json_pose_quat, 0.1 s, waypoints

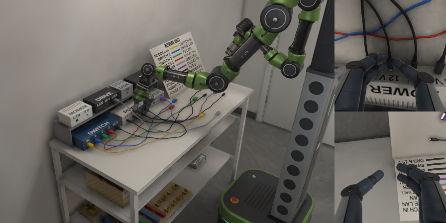R 496 -277 971, 45 0 -90, -1 100 0, 25, tips 0 -21 146, 12 20 146, -12 21 147. L 621 420 813, 6 -13 -99, 11 99 -12, 6, tips 0 11 144, 12 -13 146, -12 -11 146. Base. Camera -400 1611 1764, 50 -70 -51, -80 -60 3
{"right": {"position": [0.496, -0.277, 0.971], "rotation": [0.229, -0.003, 0.974, -0.001], "gripper": 0.025, "thumb": [0.000, -0.021, 0.146], "index": [0.012, 0.020, 0.146], "middle": [-0.012, 0.021, 0.147]}, "left": {"position": [0.621, 0.420, 0.813], "rotation": [0.032, 0.055, 0.996, -0.062], "gripper": 0.006, "thumb": [0.000, 0.011, 0.144], "index": [0.012, -0.013, 0.146], "middle": [-0.012, -0.011, 0.146]}, "base": [0.000, 0.000, 0.000]}

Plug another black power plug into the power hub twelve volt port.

{"right": {"position": [0.497, -0.277, 0.970], "rotation": [0.224, -0.004, 0.975, 0.000], "index": [0.012, 0.021, 0.146], "middle": [-0.012, 0.020, 0.147]}, "left": {"position": [0.638, 0.420, 0.813], "rotation": [0.036, 0.052, 0.996, -0.060], "gripper": 0.000, "thumb": [0.000, -0.003, 0.138], "index": [0.012, 0.002, 0.140], "middle": [-0.012, 0.002, 0.141]}, "base": [0.000, 0.000, -0.001]}
